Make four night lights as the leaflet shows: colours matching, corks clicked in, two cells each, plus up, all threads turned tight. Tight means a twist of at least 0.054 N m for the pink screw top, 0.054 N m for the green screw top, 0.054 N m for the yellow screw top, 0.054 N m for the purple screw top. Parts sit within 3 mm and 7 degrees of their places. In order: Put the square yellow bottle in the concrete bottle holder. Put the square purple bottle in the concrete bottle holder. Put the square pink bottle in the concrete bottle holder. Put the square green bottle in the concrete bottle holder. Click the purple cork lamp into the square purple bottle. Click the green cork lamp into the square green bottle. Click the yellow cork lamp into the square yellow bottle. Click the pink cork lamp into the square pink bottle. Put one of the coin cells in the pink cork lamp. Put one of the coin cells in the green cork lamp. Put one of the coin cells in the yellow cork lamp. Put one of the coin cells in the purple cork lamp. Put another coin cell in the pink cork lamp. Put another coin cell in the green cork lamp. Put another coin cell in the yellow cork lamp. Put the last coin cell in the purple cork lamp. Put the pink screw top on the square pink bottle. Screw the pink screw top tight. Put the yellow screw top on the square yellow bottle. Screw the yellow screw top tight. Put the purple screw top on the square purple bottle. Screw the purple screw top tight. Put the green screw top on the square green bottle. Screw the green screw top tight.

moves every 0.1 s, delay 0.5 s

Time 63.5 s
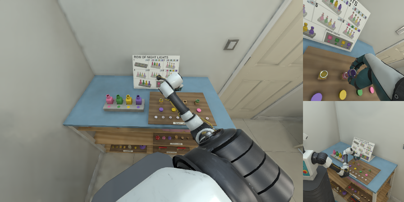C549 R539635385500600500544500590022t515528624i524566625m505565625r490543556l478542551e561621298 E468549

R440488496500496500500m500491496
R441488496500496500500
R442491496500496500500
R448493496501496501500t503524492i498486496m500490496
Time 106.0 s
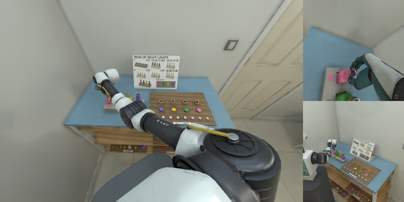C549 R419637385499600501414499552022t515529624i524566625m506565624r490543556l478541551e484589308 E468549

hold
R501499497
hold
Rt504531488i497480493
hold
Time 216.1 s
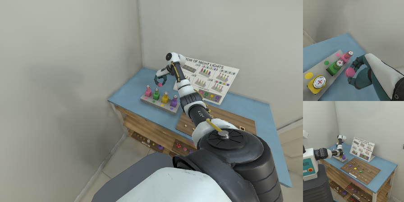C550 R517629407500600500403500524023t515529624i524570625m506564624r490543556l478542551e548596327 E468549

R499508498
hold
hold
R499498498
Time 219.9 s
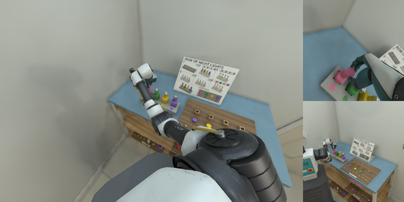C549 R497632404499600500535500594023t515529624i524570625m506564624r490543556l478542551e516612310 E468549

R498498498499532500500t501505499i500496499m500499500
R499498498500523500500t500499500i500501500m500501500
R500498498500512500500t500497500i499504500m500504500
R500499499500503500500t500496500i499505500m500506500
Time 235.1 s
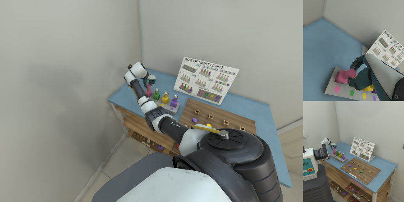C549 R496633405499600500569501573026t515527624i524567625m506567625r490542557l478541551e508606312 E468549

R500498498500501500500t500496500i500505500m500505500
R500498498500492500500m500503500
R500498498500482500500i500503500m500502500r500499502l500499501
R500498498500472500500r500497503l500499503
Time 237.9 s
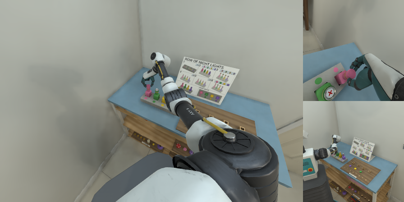C550 R496633405500600500400500502029t515524624i524568626m507568625r490540566l478540559e531592329 E468549

R500498498500519500500t503528490i498483495m500485495l500501498
R500498497500534500500t503527491i498484496r500500497l500500498
R500499497500546500500t502522493i498488497m500489496l500500498
R500500497500553500500t501518495i498491498m500491497r500501497l500501498
R499500498500556500500l500501498
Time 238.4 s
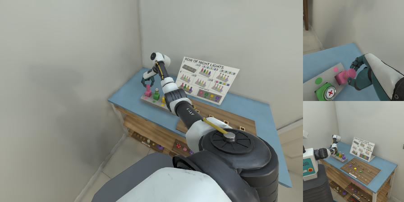C550 R496633405500600500400500503026t515527624i524568625m506568625r491540562l479540556e531592329 E468549

R499500499500557499500l500501498
R499501499500558499500t502517495m499492497r499501499
R499501498500557499500t502516496i499492498
R499501498499558499500r499501499
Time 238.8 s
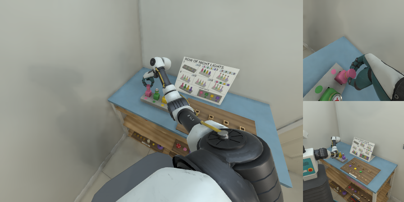C550 R496633404500600500409500542026t515526624i524567625m506567625r491540559l479540554e536604321 E468549

R499501498499558499500r500502499
R500502498499558499500t502517495i499491497
R499502498499558499500
R499502498499553498500
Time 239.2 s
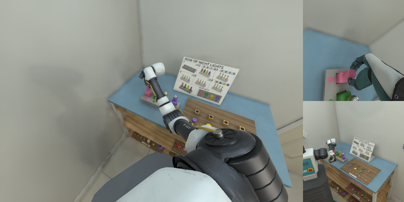C549 R496633405499600500454500589026t514526624i523567625m507567625r491541557l478541552e528613312 E468549

R500501498499534498500t505519495m500491497
R501501497499515498500t506522494i498490498m500489497
R501501497t507523493i498490497m500489496
hold
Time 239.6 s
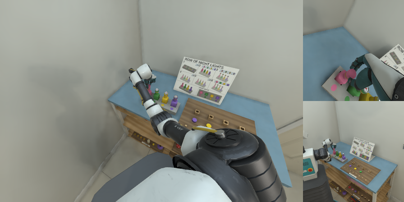C549 R496633405498600500538500592026t513526624i524566625m506567625r490543556l478542551e513611310 E468549

R500501497499500500500t507521494i498490497m500490496
hold
hold
Rm500491497
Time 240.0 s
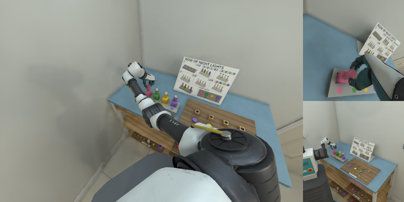C549 R496633405499600501577500563025t512526624i524566625m506567625r490543556l478542551e505602315 E468549

R500501498499506500500t506521494
R500501498499520500500t506520494i498491498
R499501498498531500500
R499501498498530499500
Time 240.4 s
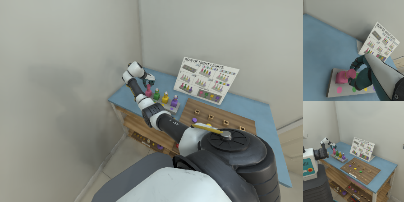C549 R496633405499600501578500563025t513526624i524566625m506567625r490543556l478542551e505602315 E468549

R500501497499522499500
R500501497499511500500
R501501497499504500500
R501501497t505519495
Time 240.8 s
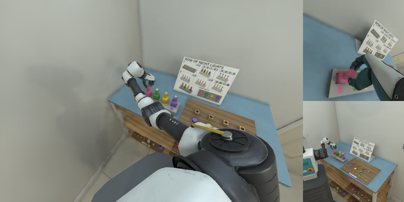C549 R496633405499600501584500555025t514526624i524566625m506567625r490543556l478542551e504599316 E468549

Rm500492497
R500501497t505518495
R500499497499497500500
R500497497499492500500t505517496i498492498m500493498
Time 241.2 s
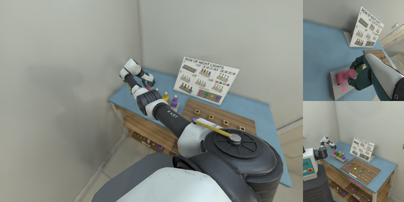C549 R496633405500600501596500527025t514526624i524566625m506567625r490543556l478542551e500586322 E468549

R500497497499491500500t502508498i499496499m500497499
R500497497499494500500t499500500i500501500m500501500
R500497498500497500500t499498500i500502500m500503500
Rt499496500i500504500m500504500
R500498498t500494500i500507500m500506500r500499502l500499502
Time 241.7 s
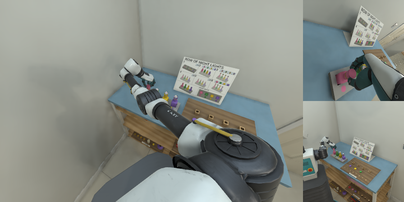C549 R496633405500600501596500527026t514526624i524566625m506567625r490543556l478542551e500587322 E468549

Rr500498506l500498505
Rr500499504l500499504
Ri500501500r500497504
Rr500498504l500500502
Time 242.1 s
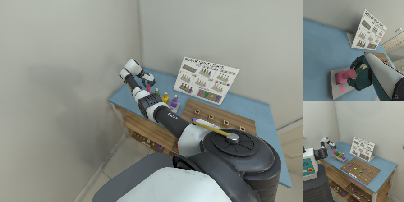C550 R496633405499600500593501536029t515524624i524568626m506569625r490543556l478542551e501591320 E468549

R500496498
R500491498
R501483497500499500500r500501502l501500502
R506475494500497500500
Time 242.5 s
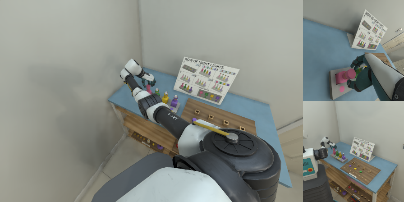C549 R496633405499600500593500536041t515519624i524575626m506575625r490541560l478540555e501591320 E468549

R514473489500494500500
R524483483500489500500l500499501
R530495478500485499500
R535503475499484499500
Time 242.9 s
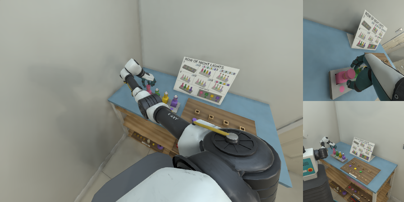C550 R496632405499600500593500536042t515518624i524575626m506575625r490539564l478540557e501591320 E468549

R535504475500485500500
R528503480500489500500
R518502485500493500500
R508499492
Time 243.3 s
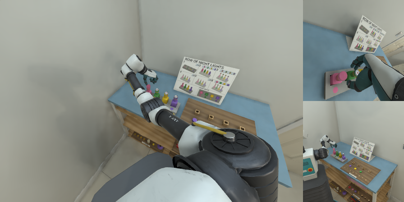C550 R501624401499600501590501543042t515518624i524575626m506575625r490540566l479540559e505598317 E468549

hold
hold
hold
hold
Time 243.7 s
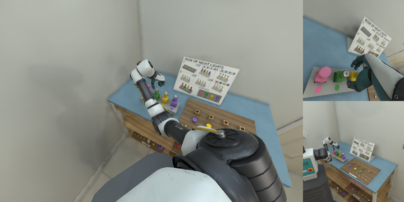C549 R514626393499600501580500560042t515518624i524575626m506575625r490540566l478539559e517613309 E468549

R500498499
R500499499
R500499500
hold
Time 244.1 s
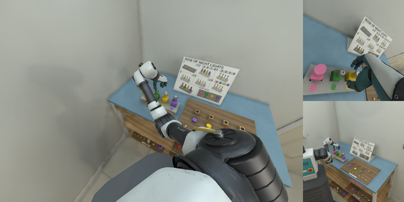C549 R516626391499600500578500562042t515518624i524575626m506575625r490540566l478539559e520615308 E468549

hold
hold
hold
B500500492
B500500477
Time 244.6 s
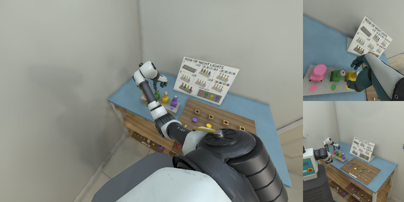C549 R516626392499600500578500562042t515518624i524575626m506575625r490540566l478539559e520615308 E468549

B500500460
B500500446
B500500435
B500500428
B500500427
B500500429
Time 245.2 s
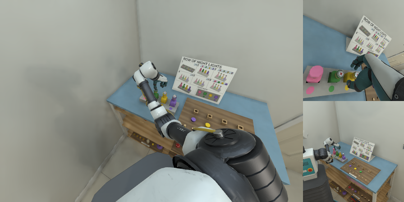C549 R516626392499600500578500562042t515518624i524575626m506575625r490540566l478539559e520615308 E468549

B500500437
B500500448
B500500463
B500500480
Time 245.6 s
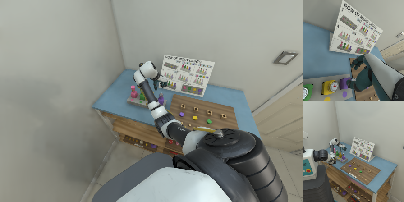C549 R516626392499600500578500562042t515518624i524575626m506575625r490540566l478539559e522615308 E468549

hold
hold
R500499498 B500500500
R504502496500498500500
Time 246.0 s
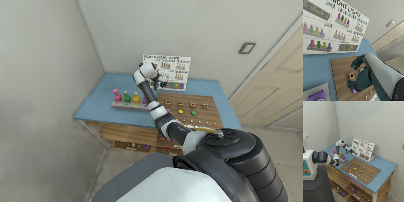C549 R516626392499600500578501562042t515518624i524575626m506575625r490540566l478539559e520615309 E468549

R510506492500496500500
R520513485500493500500
R529521479500490500500
R536526475500487499500
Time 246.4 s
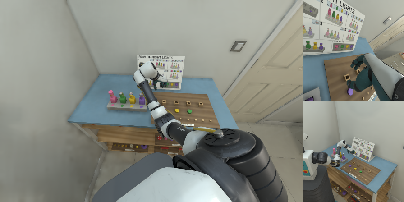C549 R516626392499600500578501562042t515518624i524575626m506575625r490540566l478539559e520615309 E468549

R539528473501485499500
R539529472500482500500
R538529473500481500500
R536527474500482500500
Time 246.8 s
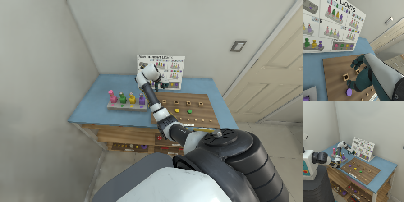C549 R520629389499600500575501566042t515518624i524575626m506575625r490540566l478539559e525618306 E468549

R534527475500483500500
R531526478500484500500
R527527480500486500500
R517522487500491500500
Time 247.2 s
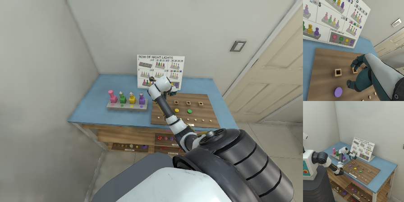C549 R534640380500600500561500579042t515518624i524575626m506575625r490540566l478539559e549626293 E468549

R507516493500495500500
R500508499
hold
hold
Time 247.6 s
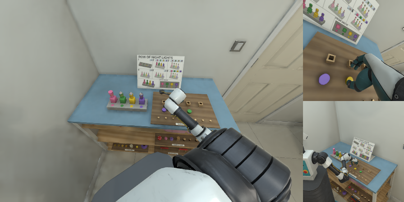C549 R546650372500600500542500591042t515518624i524575626m506575625r490540566l478539559e581619281 E468549

hold
hold
hold
hold
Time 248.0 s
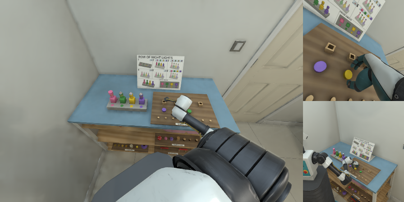C549 R552659367500600500532500595042t515518624i524575626m506575625r490540566l478539559e590613276 E468549

R498499501
hold
hold
hold
R499503500
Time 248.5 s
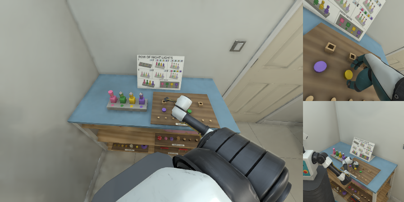C549 R552659367500600500532500595042t515518624i524575626m506575625r490540566l478539559e590613276 E468549

R499508500
R499511500499500501500
R498510500t500506500i500493500m500494500
R498507500t500502500i500498500m500499500
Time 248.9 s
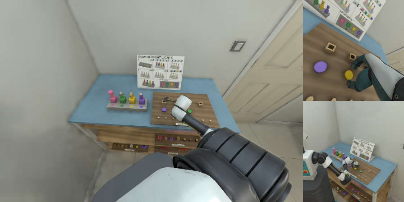C549 R552659368500600500532499595042t515518624i524575626m506575625r490540566l478539559e590614276 E468549

Rt501508499i499496499m500496499r500500499l501500499
R499500500t500504500i500494500m500495500r500500501l500500501
Ri500495500m500496500l500500501
Rt500499500i500496500m500496500r500500501
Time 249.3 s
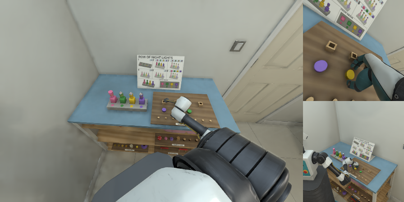C549 R552663368500600500532500595041t515518624i524575626m506575625r490540566l478539559e588615275 E468549

Rt500504499i499499499m500499499r500500499
Rt501513497i499495498m500496498r500500497l501500498
Rt502520495i499492498m500494498
Rt502519495m500492498r500500497l501500497
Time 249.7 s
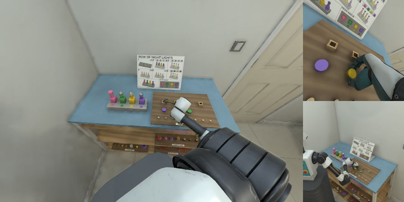C549 R552664368499600500532501595029t515525624i524568626m506569625r490540566l479539559e587617275 E468549

R499495499i499490498r500500497l501500497
R498488500m500491497r500500497
R491477502500498500500r500500497l500500498
R480465504500493500500t502518495r500500497l500500498
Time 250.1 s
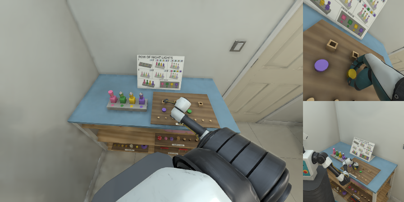C549 R552664368499600500532501595027t515526624i524567625m506568624r490540565l479539559e587617275 E468549

R467461506500488500500
R456461509500484500500r500501497l500501498
R447466511500483500500
R444470511500482500500
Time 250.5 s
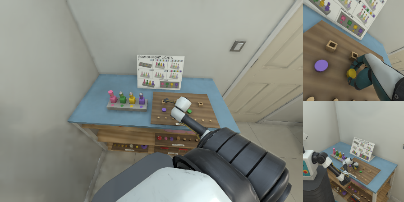C549 R552662368499600500532501595025t515527624i524567625m506568625r491540561l479539556e588616275 E468549

R442473511500482500500r499501499l500501499
R443474511500481500500
R443474511500481500500
R444474511501481500500r500502499l500501499
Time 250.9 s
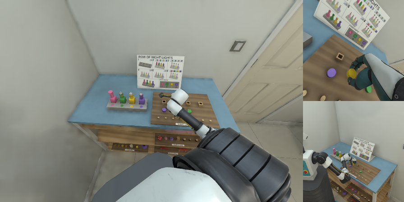C549 R539648370499600500516500599025t515527624i524567625m506568625r491540558l479540553e583617281 E468549

R443473511501481500500
R444474511500481500500
R443473511500481500500
R443473510501481500500
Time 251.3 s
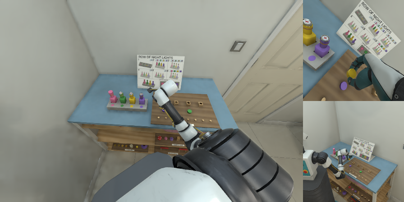C549 R517638375499600499491501600025t515527624i524567625m506568625r490541557l478541552e557627288 E468549

R443475510501482501500
R442479510500482501500
R449488509500483501500
R459499507501485500500
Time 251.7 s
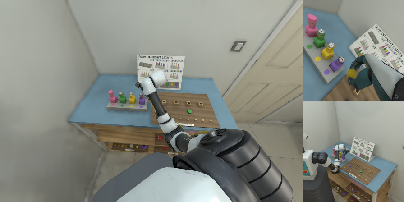C549 R496628379500600499466501594025t515527624i524567625m506568625r490543556l478542551e532625296 E468549

R475510504501490500500
R487515501
R496513499
R499507498500500501500
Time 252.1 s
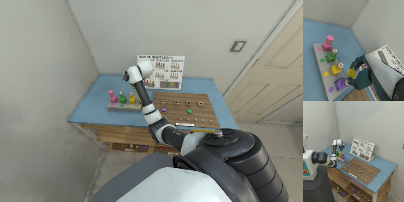C549 R476620383500600499446500584025t515527624i524567625m506568625r490543556l478542551e512616303 E468549

hold
hold
hold
hold
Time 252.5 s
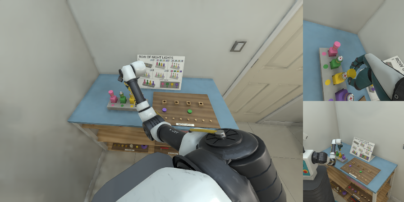C549 R464624385500600500434500575025t515527624i524567625m506568625r490543556l478542551e506612304 E468549

hold
R500498498
R501498497
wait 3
R499503498500500499500
R498509497
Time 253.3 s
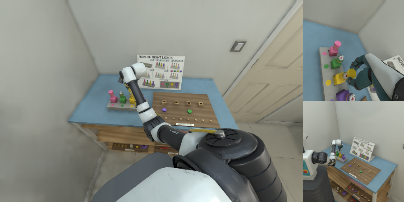C549 R464625385499600500434500575025t515527624i524567625m506568625r490543556l478542551e506613303 E468549

R498513496
R499513497
R500511498
R500509499
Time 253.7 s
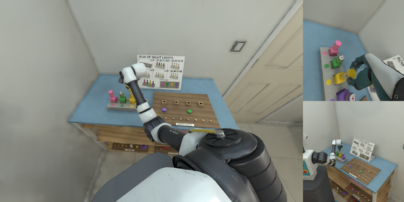C549 R464625385499600500434500575025t515527624i524567625m506568625r490543556l478542551e507614303 E468549

R500504499
hold
hold
R500499498501506500500
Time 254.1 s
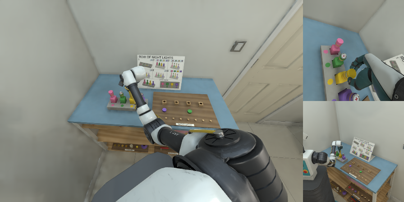C549 R464630384500600499434500575025t515527624i524567625m506568625r490543556l478542551e507615301 E468549

R499499499500515500500
R499499499500531499500
R499499499500545499500
R498499498500554499500
